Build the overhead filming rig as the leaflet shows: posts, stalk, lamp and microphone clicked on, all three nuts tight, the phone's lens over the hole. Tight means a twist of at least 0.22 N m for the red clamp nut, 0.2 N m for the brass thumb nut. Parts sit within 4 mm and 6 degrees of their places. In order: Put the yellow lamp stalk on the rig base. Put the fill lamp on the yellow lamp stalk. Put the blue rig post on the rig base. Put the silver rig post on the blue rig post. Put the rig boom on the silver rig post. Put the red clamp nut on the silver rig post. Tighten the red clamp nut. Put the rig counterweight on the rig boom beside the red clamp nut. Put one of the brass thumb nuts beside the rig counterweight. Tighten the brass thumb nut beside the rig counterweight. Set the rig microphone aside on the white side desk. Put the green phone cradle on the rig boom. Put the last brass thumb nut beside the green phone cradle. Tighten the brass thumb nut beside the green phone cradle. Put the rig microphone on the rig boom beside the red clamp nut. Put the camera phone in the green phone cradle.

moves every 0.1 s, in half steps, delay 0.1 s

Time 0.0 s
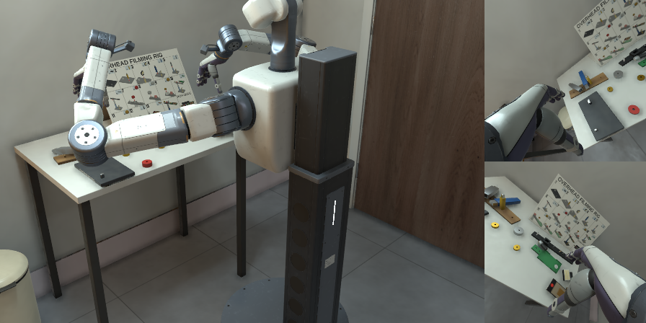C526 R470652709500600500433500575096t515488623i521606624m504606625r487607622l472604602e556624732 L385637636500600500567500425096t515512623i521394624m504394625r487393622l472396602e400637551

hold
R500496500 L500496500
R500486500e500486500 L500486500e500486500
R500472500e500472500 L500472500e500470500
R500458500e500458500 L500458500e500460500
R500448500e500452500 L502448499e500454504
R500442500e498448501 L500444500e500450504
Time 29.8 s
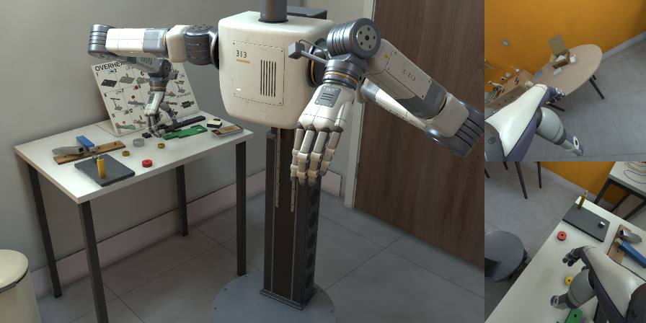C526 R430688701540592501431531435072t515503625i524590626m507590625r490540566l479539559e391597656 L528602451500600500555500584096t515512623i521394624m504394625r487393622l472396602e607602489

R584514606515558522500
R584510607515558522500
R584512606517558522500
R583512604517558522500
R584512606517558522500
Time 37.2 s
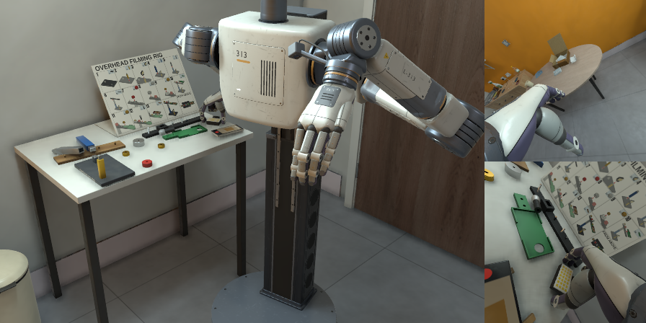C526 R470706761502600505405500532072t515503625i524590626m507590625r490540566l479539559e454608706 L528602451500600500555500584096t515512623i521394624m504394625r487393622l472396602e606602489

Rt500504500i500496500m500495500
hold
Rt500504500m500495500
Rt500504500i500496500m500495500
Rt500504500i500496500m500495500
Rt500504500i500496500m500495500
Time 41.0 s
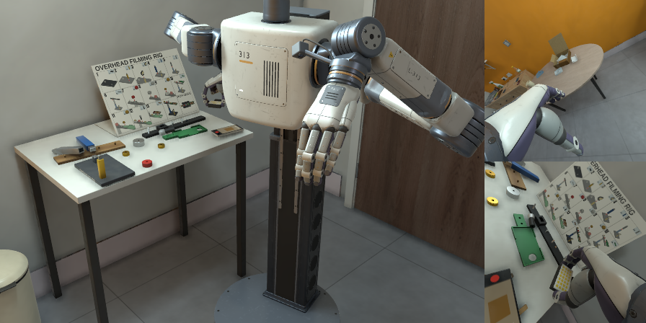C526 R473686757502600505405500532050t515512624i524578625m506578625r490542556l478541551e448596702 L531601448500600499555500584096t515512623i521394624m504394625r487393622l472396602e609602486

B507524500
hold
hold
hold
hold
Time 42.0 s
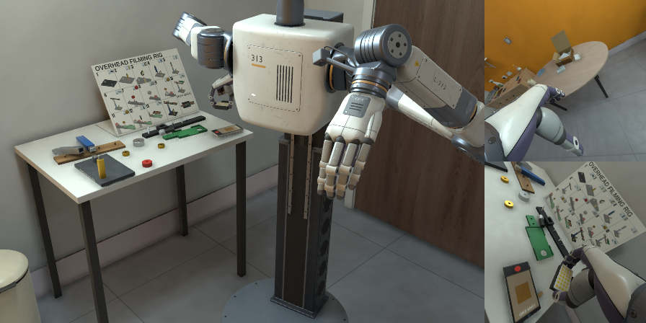C526 R479684750502600505405500532050t515512624i524578625m506578625r490542556l478541551e454596695 L537602441500600500555500584096t515512623i521394624m504394625r487393622l472396602e616602479

hold
hold
hold
Re490518495
Re482536492
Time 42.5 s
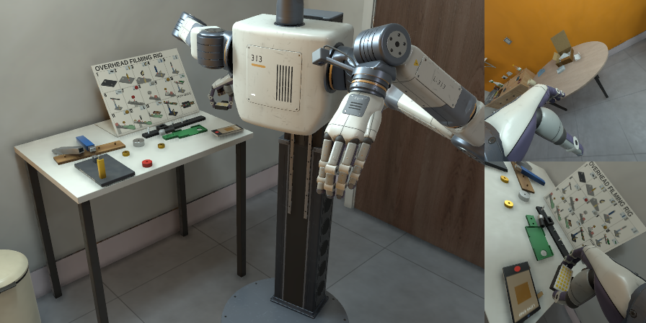C526 R479684750502600505405500532050t515512624i524578625m506578625r490542556l478541551e454596694 L537602441500600500555500584096t515512623i521394624m504394625r487393622l472396602e616602478

Re481540490
Re483540489
Re485538488
Re490538491
Re492538490
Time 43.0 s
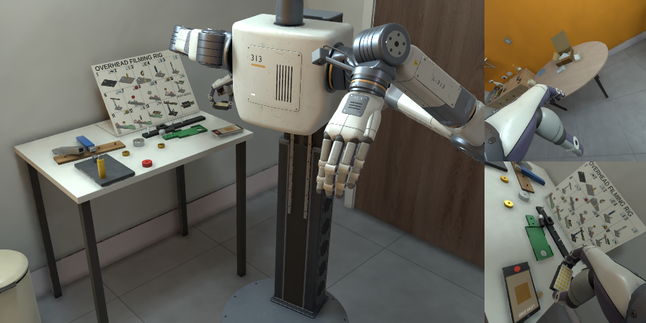C526 R479685750502600505405500532050t515512624i524578625m506578625r490542556l478541551e450605692 L537602441500600500555500584096t515512623i521394624m504394625r487393622l472396602e616602478

Re491542486
Re493540488
Re495538487
Re500538489
Re501540487
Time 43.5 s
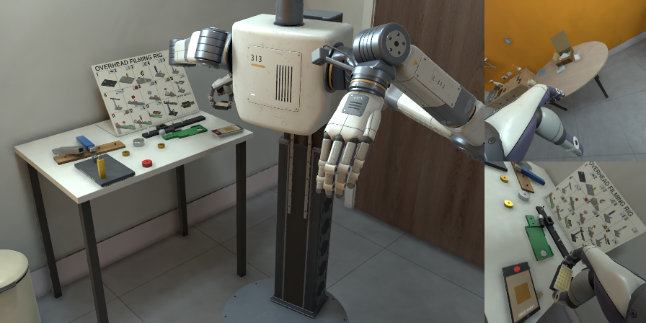C526 R479684750502600505405500532050t515512624i524578625m506578625r490542556l478541551e449615689 L537602441500600500555500584096t515512623i521394624m504394625r487393622l472396602e616602478

Re504540488
Re505542485
Re506538487
hold
hold
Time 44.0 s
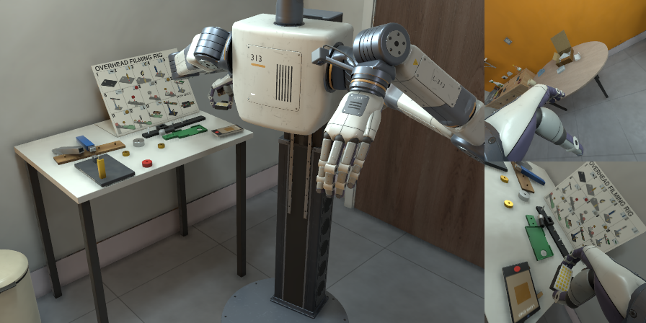C526 R479685750502600505405500532050t515512624i524578625m506578625r490542556l478541551e449625686 L537602441500600500555500584096t515512623i521394624m504394625r487393622l472396602e616602479

hold
R500476500
R500450500e486466509
R500420500e480442514
R500400500e481428518
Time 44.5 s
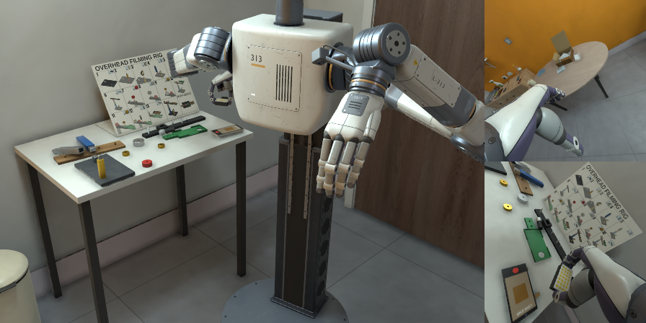C526 R479678750502600505405500532050t515512624i524578625m506578625r490542556l478541551e448623686 L537602441500600500555500584096t515512623i521394624m504394625r487393622l472396602e616602478

R500388500e485426516
R500388500e487434511
R500398500e493442509
R500414500e496456506
R500438500e497466503
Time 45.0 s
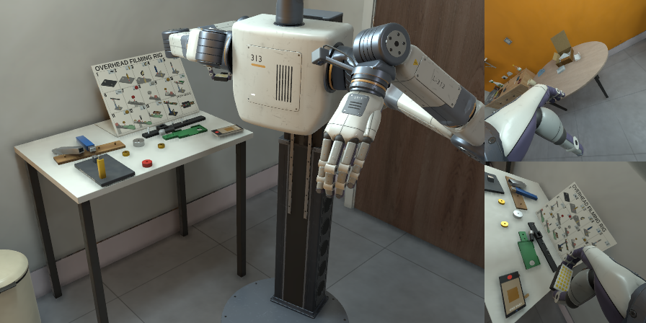C526 R479652750502600505405500532050t515512624i524578625m506578625r490542556l478541551e444606690 L537602441500600500555500584096t515512623i521394624m504394625r487393622l472396602e616602478

R500460500e499476503
R500480500t503523496m499487496r500501499
R500492500
hold
hold
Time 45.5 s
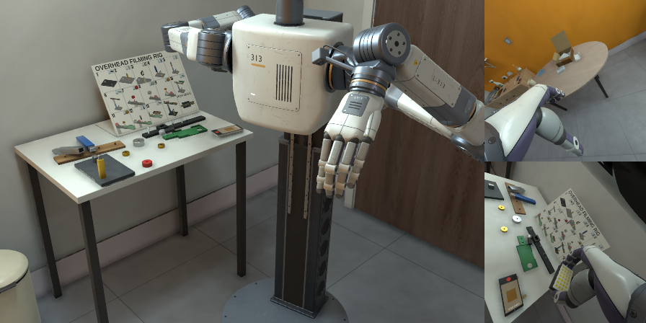C526 R479645750502600505405500532050t517512624i524578625m506577625r490543556l478541551e444601690 L537602441500600500555500584096t515512623i521394624m504394625r487393622l472396602e616602479

R500500500
R493502498499498498500t500523496m500488497
R479504495497496497500
R462506490494494496500e472490487
R445510484489490493500e461486480
R430512477487486488500e450480476
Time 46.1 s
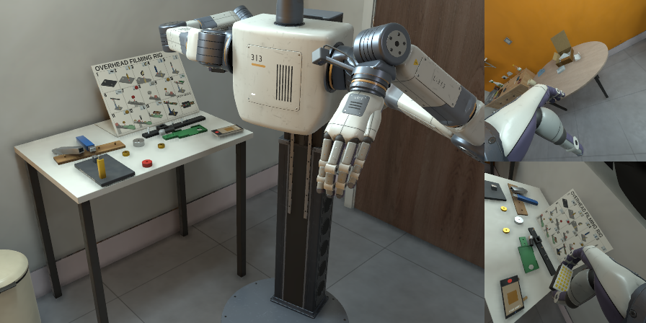C526 R476645749503600503405502530050t516512624i524578625m506577625r490543556l478541551e441600689 L537602441500600500555500584096t515512623i521394624m504394625r487393622l472396602e616602479

R415516467484482485500e441484466
R405518456480478482500e433484457
R396520443476472477500e428480450
R391522429474464469500e422478439
R395520417472458464500e422482428
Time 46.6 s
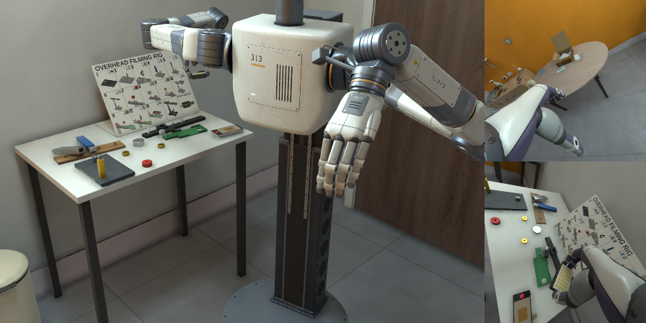C526 R455649739518598490403519512050t516512624i524578625m506577625r490543556l478541551e426596679 L537602441500600500555500584096t515512623i521394624m504394625r487393622l472396602e616602478

R400518409471454457500
R411518403474448452500
R423516402479444448500t500523496e430488402
R434510401484440446500e434494390 Le497506499
R448506406491440448500e441498385
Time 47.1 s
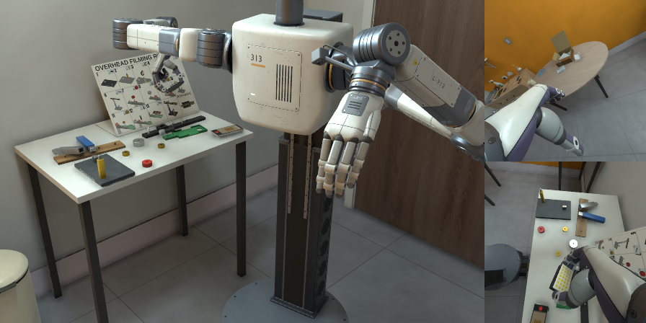C526 R433654717559580485421551466050t516512624i524578625m506577625r490543556l478541551e407592658 L537602441500600500555500584096t515512623i521394624m504394625r487393622l472396602e616602478

R459502413497440450500e449502380
R467502423501444457500e461508382
R472498431503446463500e473516380
R478496440506450466500e480514384
R481496447509454471500
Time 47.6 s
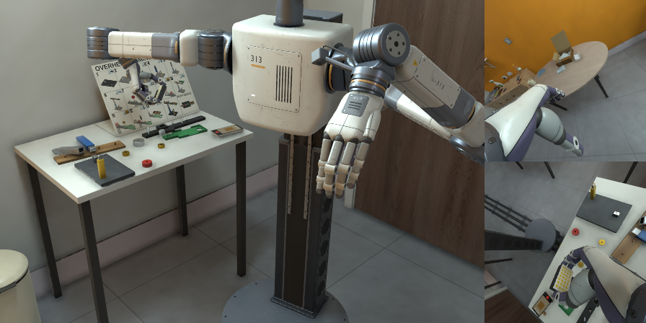C526 R423654697584549521473573437050t515512624i524577625m506577625r490543556l478541551e395593629 L537602441500600500555500584096t515512623i521394624m504394625r487393622l472396602e615603478

R483496453508458476500
R484494461509462479500
R486494467509466484500e506506419
R488496473508470488500e509502431
R489496476505476492500e509500443
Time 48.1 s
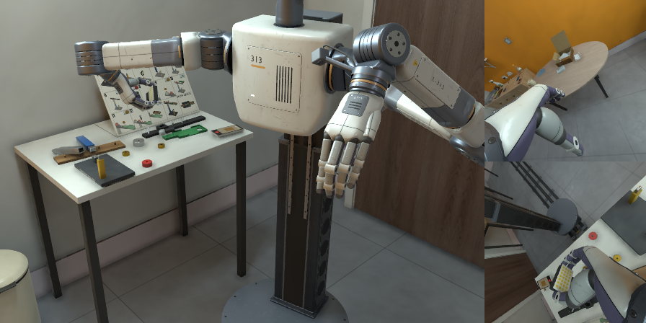C526 R419652687579529555512579440050t515512624i524577625m506577625r490543556l478541551e395596604 L537602441500600500555500584096t515512623i521394624m504394625r487393622l472396602e615603478

R491498482505482492500e507504461
R493498488504488494500
R496500495501492497500
hold
R500500500500500500500
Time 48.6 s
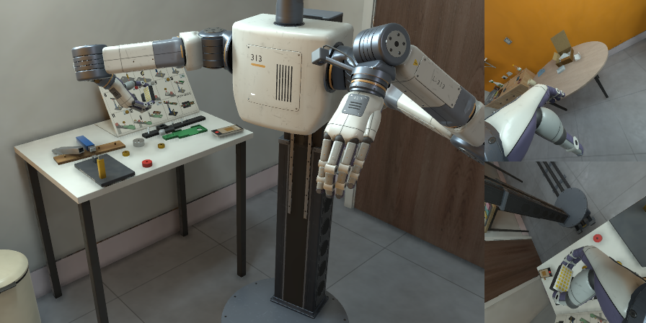C526 R416651684571522567526581446050t515512624i524577625m506577625r490543556l478541551e396597594 L537602441500600500555500584096t515512623i521394624m504394625r487393622l472396602e616602478

hold
hold
R496508489500494489500
R490518474500488477500
R483530455501478463500
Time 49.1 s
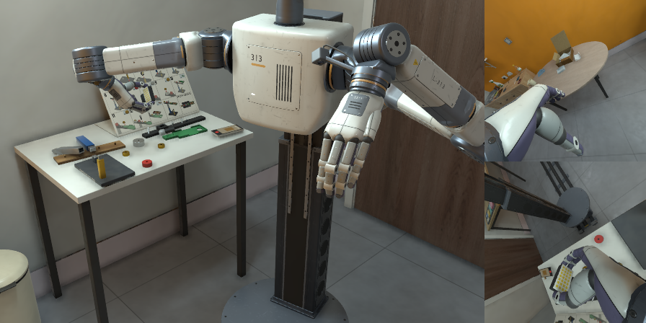C526 R416652683570519569531579447050t515512624i524577625m506577625r490543556l478541551e396598594 L537602441500600500555500584096t515512623i521394624m504394625r487393622l472396602e616602478

R479534444502470454500
R476532434501466451500
R475528432502462452500
R474524431502458454500
R474520431502454459500
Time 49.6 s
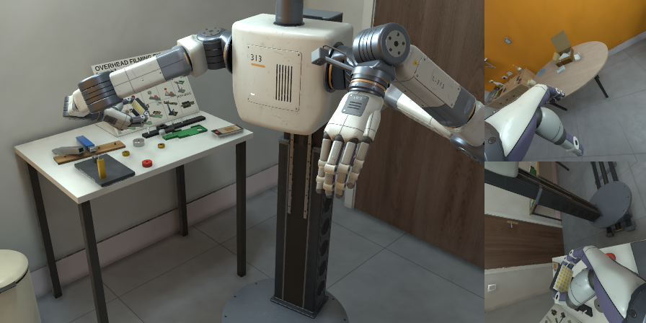C526 R409658668550494586571560463050t515512624i524577625m506577625r490543556l478541551e404613580 L537602441500600500555500584096t515512623i521394624m504394625r487393622l472396602e616602478

R472516431501452461500e559534423
R469512435499450462500e562524426
R468510437499450464500e566522431
R464508438500448466500e569518434
R462510444498446467500
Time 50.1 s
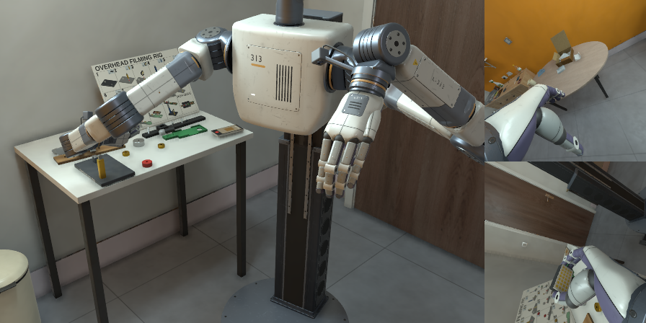C526 R400661652506484598595531500050t515512624i524577625m506577625r490543556l478541551e419621561 L537602441500600500555500584096t515512623i521394624m504394625r487393622l472396602e616602478

R459508447495446468500
R458510449493446470500e557494451
R457510452494446472500e544470456
R463510456493448475500e531462463
R468514459492450477500e530458466
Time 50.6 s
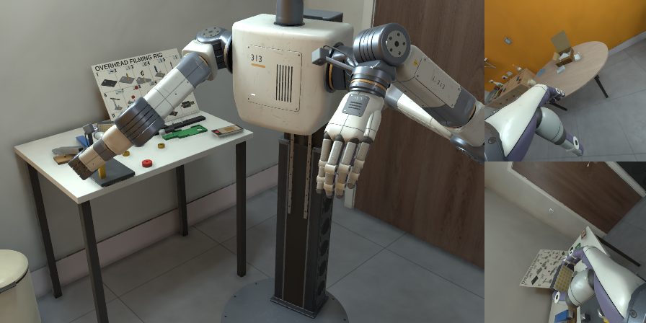C526 R388664639457493590590507544050t515512624i524577625m506577625r490543556l478541551e434621547 L537602441500600500555500584096t515512623i521394624m504394625r487393622l472396602e616602478

R477528468492460484500e518478480
R485542478494472489500e505498496
R494536489e495506504
R497522497e491500505
R498510501500500500500e488496507
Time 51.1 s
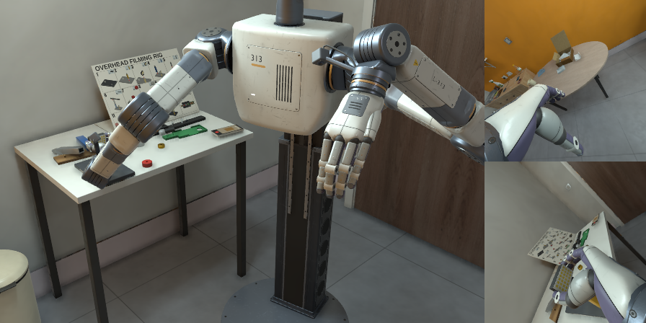C526 R382672632435502576576501565050t515512624i524577625m506577625r490543556l478541551e438617543 L537602441500600500555500584096t515512623i521394624m504394625r487393622l472396602e616602478

R500506500e486496507
R502504499e489494504
R500504500e491494503
Re494494502
hold
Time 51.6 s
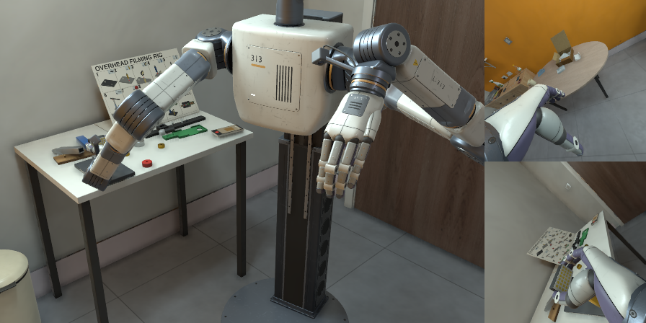C526 R382673632435502576576501565050t515512624i524577625m506577625r490543556l478541551e435616544 L537602441500600500555500584096t515512623i521394624m504394625r487393622l472396602e616603478

hold
hold
R502502499
R502506499503500501500e495502504
R504510500e492506507
R503508501503500501500
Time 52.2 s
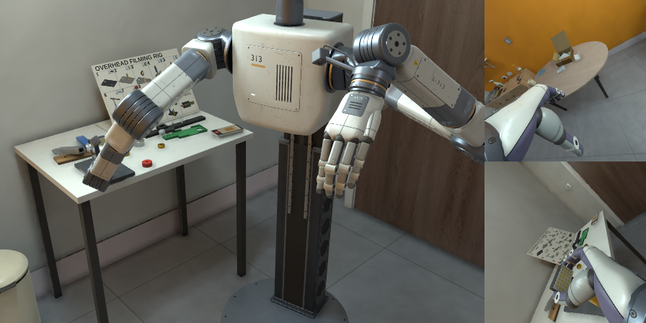C526 R382674632435502576576501565050t515512624i524577625m506577625r490543556l478541551e434616545 L537602441500600500555500584096t515512623i521394624m504394625r487393622l472396602e616602478

R503506501
R502508499
R500510500
R500512500
R500510500
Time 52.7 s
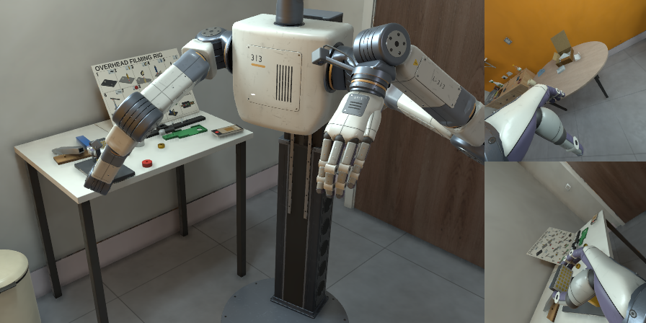C526 R383676632435501576576500565050t515512624i524577625m506577625r490543556l478541551e434617546 L537602441500600500555500584096t515512623i521394624m504394625r487393622l472396602e616602478

R500510500
R500510500
R500512500
R500508500
hold
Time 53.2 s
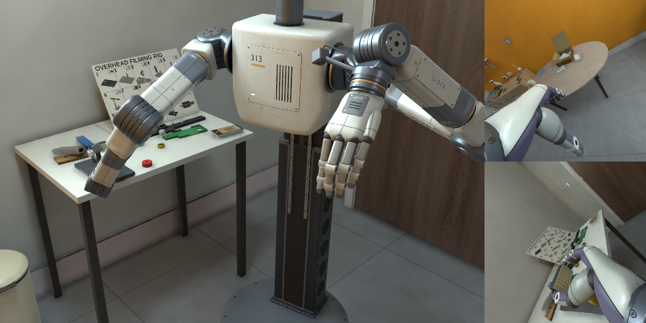C526 R383679632435501576576500565050t515512624i524577625m506577625r490543556l478541551e434620547 L537602441500600500555500584096t515512623i521394624m504394625r487393622l472396602e616602478

hold
R500502500t502529495i498486498m500486496
R500506500t504544487i498478495m500478493r500500501l500500501
R498512501t505551482i497475494m499475491
R498516501t504552481i497473493m499474490
R496520500r500500499
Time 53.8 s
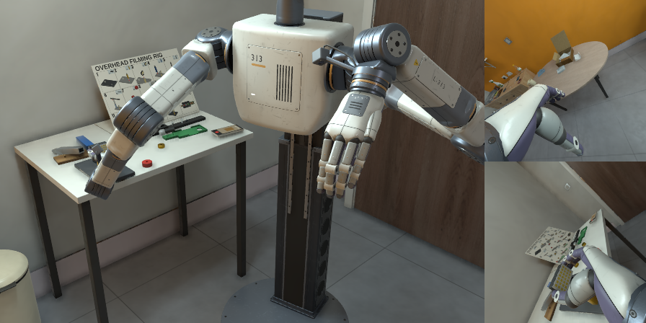C526 R383680633435500576576500565049t518513624i524577625m507577625r490543557l478542551e433621547 L538602441500600500555500584096t515512623i521394624m504394625r487393622l472396602e616602478

R496524500l500500499
R496526500497498499500
R496528500
R494528500
R494530500
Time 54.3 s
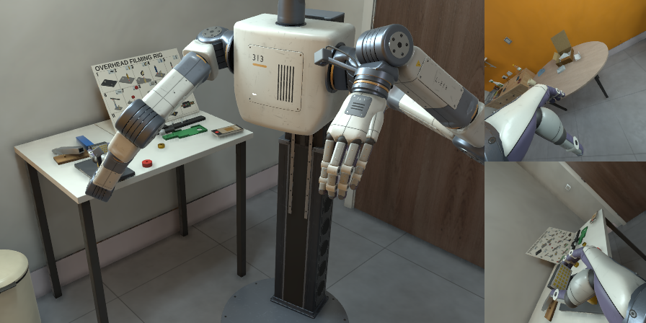C526 R383681633435498576576499565049t521513625i525577625m509577625r490543556l478542551e433623548 L538602440499600500555500584096t515512623i521394624m504394625r487393622l472396602e616602478

R494530500
R494530500
Rt500551481i497473493m496475492
hold
hold
R494524500
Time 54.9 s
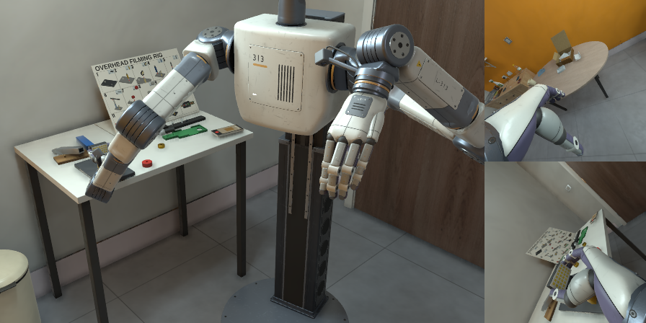C526 R383681633435498576576499565049t522513624i526577625m509577625r490543556l478542551e433624549 L538602440499600500555500584096t515512623i521394624m504394625r487393622l472396602e616602478

R496518500
R496512501
R496508501
R498502501
R498498501
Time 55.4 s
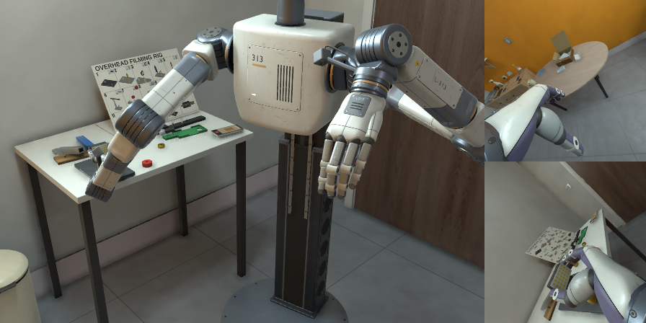C526 R383681633435499576576499565049t521513625i526577625m508577625r490543556l478542551e434623548 L538602441500600500555500584096t515512623i521394624m504394625r487393622l472396602e616602478

R498494501
R501492502
R501490502
hold
R501492502t505551480m499474491
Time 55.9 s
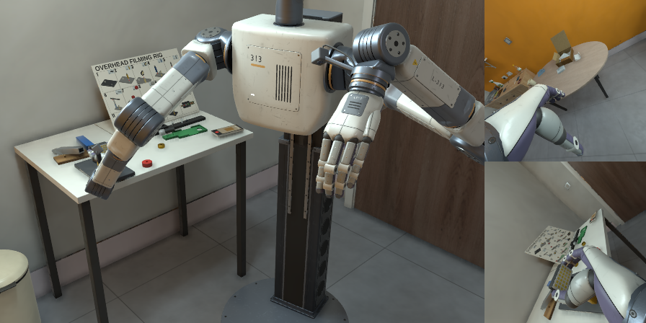C526 R383680632435501576576501565049t517513625i524577625m506577625r490543556l478542551e434621547 L537602441500600500555500584096t515512623i521394624m504394625r487393622l472396602e616602478

hold
hold
R502498499500500500500t507551480
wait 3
Rt505533492i498484497m500484495
Rt501506500i500497500m500497500
Rt500498500i500502500m500502500
Rt500497500i501504500m500504500
R500500500t501493499i500508500m500508500r500499502l500499501
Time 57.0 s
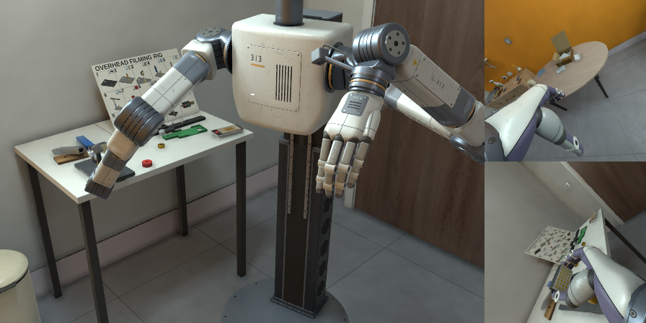C526 R383680632435501576576501565052t516510625i523578626m505578626r490543556l478542551e434620547 L537602441500600500555500584096t515512623i521394624m504394625r487393622l472396602e616602478

Rt500494499i500509500m500509500r500497503
Rt499498500i500503500m501503500r500500505l500499504
Rt499502501r500499504l501499503
Rt499504501r500500507l501499506
Rt500503500r500499505
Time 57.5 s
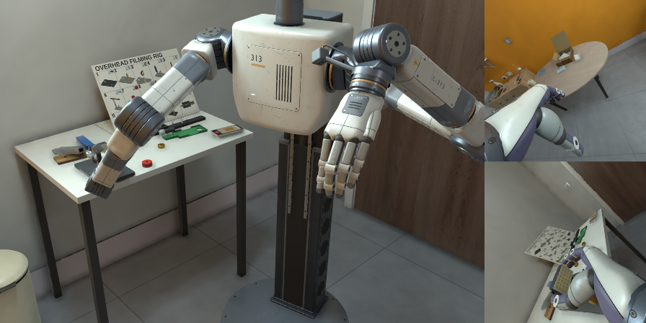C526 R383679633435501576576501565065t515506624i524585626m506586625r490541560l478540554e434620547 L537602441500600500555500584096t515512623i521394624m504394625r487393622l472396602e616602478

Rr500500504l501500504
Rt500501500
R503492497t500495500i500506500m500506500r500500501
R509472490l500500501e498468488
R515452482e492442484
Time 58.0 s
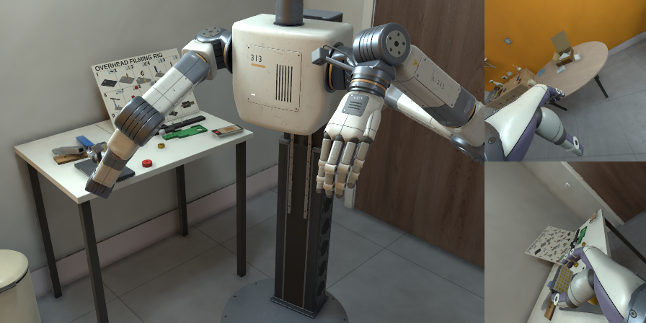C526 R383678632435501576576501565066t515506625i524588626m506588625r490540566l479540559e435620546 L537602441500600500555500584096t515512623i521394624m504394625r487393622l472396602e616602478

R520440478i500501500m500501500e489420483
R518432480502500499500t500499500e485412488
R512426487e488412492
R506430493e489424498
R503444497e497440497
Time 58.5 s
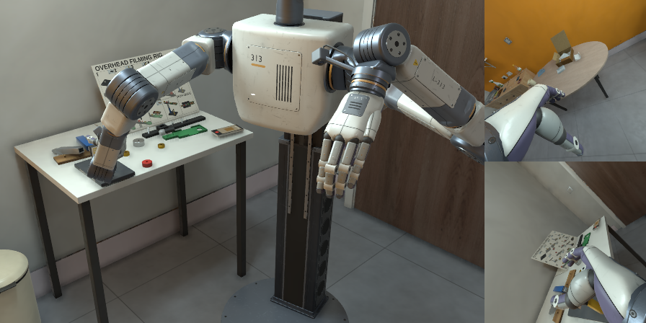C526 R387662628435501576576500565072t515503624i524590626m506590625r490540566l478539560e432601543 L537602441500600500555500584096t515512623i521394624m504394625r487393622l472396602e616602478

R502464499
R500482500
hold
hold
hold
B499497500
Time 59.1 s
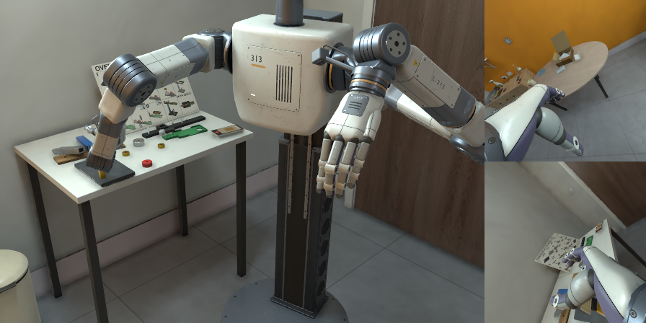C526 R387656628435501576576500565072t515503624i524590626m506590625r490540566l478539560e432593542 L537602441500600500555500584096t515512623i521394624m504394625r487393622l472396602e616603478

B496487500
B493474500
B491466500
B492470500
B495483500
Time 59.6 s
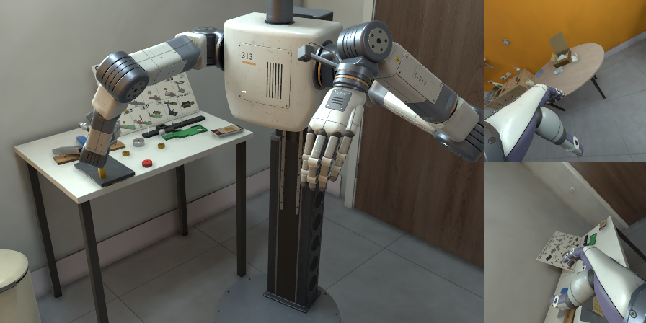C526 R380656636435501576576500565072t515503624i524590626m506590625r490540566l478539560e426593549 L530602449500600500555500584096t515512623i521394624m504394625r487393622l472396602e609603485

R504496494501500502500
R510492488
hold
hold
hold
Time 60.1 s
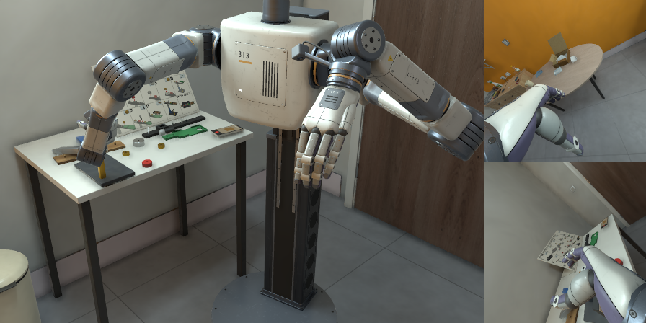C526 R379655637435500576576500565072t515503624i524590626m506590625r490540566l478539560e423593552 L529602450500600500555500584096t515512623i521394624m504394625r487393622l472396602e607603489

hold
hold
hold
hold
hold
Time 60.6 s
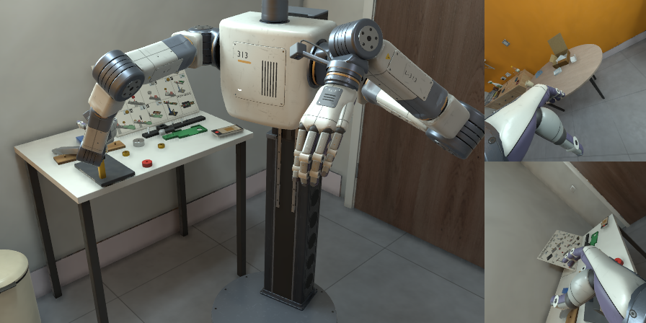C526 R378656638435500576576500565072t515503624i524590626m506590625r490540566l478539560e423593553 L529602451500600500555500584096t515512623i521394624m504394625r487393622l472396602e607603489

R497494520509492495500t500503500i500497500m500496500e500510500
R496484540519482489500t500512500i500489500m500488500e497526503
R493478562532470482500i500489500m500488500e503550501
R490476576539462479500t500511500i500489500m500488500e504574505
R488484583544458475500t500509500i500495500m500495500e504604516
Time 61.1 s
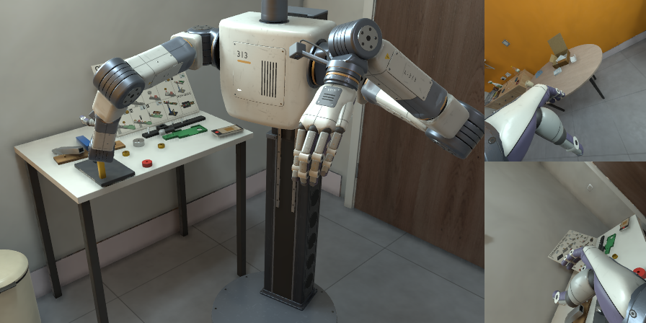C526 R376652646424496565565483574051t515513625i524580626m506579626r490540566l478539560e423598553 L528602451500600500555500584096t515512623i521394624m504394625r487393622l472396602e607603489

R487494580544460475500t500502500i500495500m500495500e515628524
R485504576546460474500t500502500i500496500e530650536
R484512572545458473500t500503499i500497499m500497499e540662556
R482522566543456471500t501515497i499492498m500492498r500500498l500500498e544658573
R480530561541456472500t500504499i500497499m500498499r500500499l501500500e547648592
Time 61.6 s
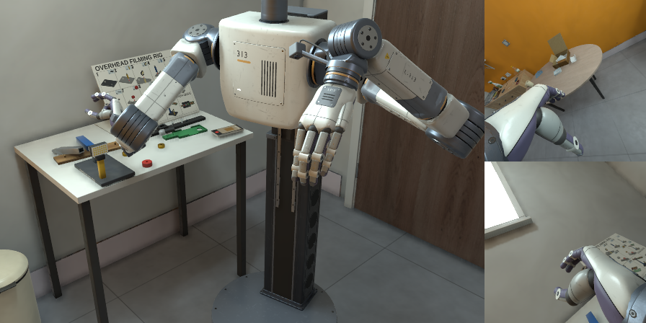C526 R372652664405496532528442577037t515520624i524573625m506572625r490540566l478539560e428631561 L528602451500600500555500584096t515512623i521394624m504394625r487393622l472396602e607602489

R478536555540456470500t500498501i500501501m500502501r500500501e548636606
R476538551539456468500r500500501e547618617
R477540547536456465500e546600624
R475542543536456463500i500501500e542582632
R475544541533456462500e538566633
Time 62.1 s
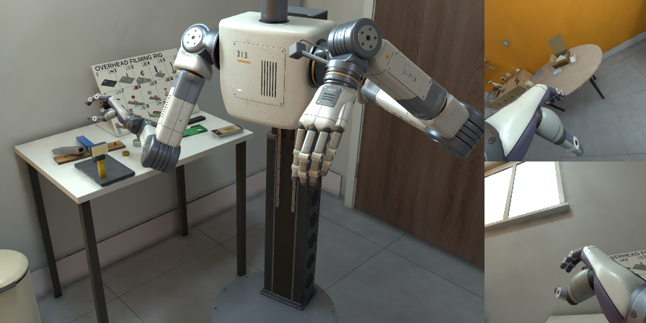C526 R366662676402518496483418555036t515521625i524573626m506573626r490540566l479539559e439662587 L528602451500600500555500584096t515512623i521394624m504394625r487393622l472396602e607603489

R475544537532456460500e535548634
R475544535532458458500e530534634
R475542531529460457500e523520630
R474540529528460455500e515508627
R476538528530460455500e508496625
